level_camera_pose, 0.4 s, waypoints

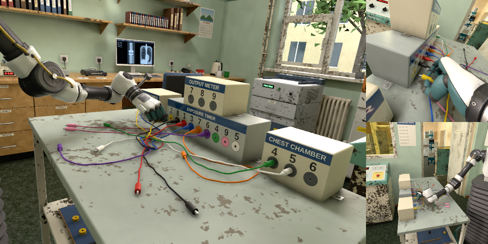R -59 279 946, 48 87 12, 60 -23 -77, 0, tips 17 36 105, 18 58 108, 7 45 62, -10 42 56, -22 42 51. Base. Camera 1109, 2 27 96, 100 -8 0
R485570487548587512560477423000t500500500i500500500m500500500r500500500l500500500 B500500500

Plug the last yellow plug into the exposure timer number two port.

R486570487548587512560477423000t505523484i506477483
